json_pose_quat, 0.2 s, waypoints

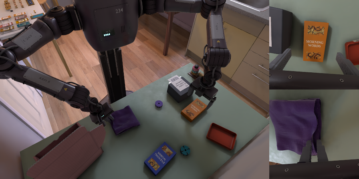R 391 -158 27, -2 34 -94, 13 -93 -34, 12. L 524 302 111, 0 0 -100, 96 27 0, 107. Base. Camera 847 -184 805, -59 23 -77, 40 92 -3
{"right": {"position": [0.391, -0.158, 0.027], "rotation": [0.173, -0.983, -0.064, 0.001], "gripper": 0.012}, "left": {"position": [0.524, 0.302, 0.111], "rotation": [0.000, 0.606, 0.795, -0.001], "gripper": 0.107}, "base": [0.000, 0.000, 0.000]}

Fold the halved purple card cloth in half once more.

{"right": {"position": [0.392, -0.161, 0.031], "gripper": 0.018}, "left": {"position": [0.524, 0.302, 0.112], "rotation": [0.001, 0.606, 0.795, -0.001]}}
